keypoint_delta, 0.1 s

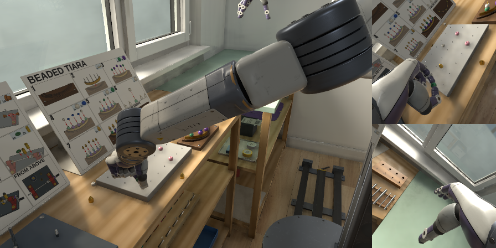R 280 119 1259, 0 100 0, -89 0 45, 96, tips 15 -12 123, 21 106 124, 4 106 125, -13 107 122, -28 104 102. L -117 428 555, 8 99 6, 54 0 -84, 2, tips 18 -34 106, 18 -57 107, 6 -45 62, -10 -43 56, -22 -42 51. Base. Camera 475, 0 44 90, 100 1 0

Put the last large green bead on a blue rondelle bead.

R500500500 L529490549498499503503499496t500496498i501504498m500500500r500500500l501501501 B500500500
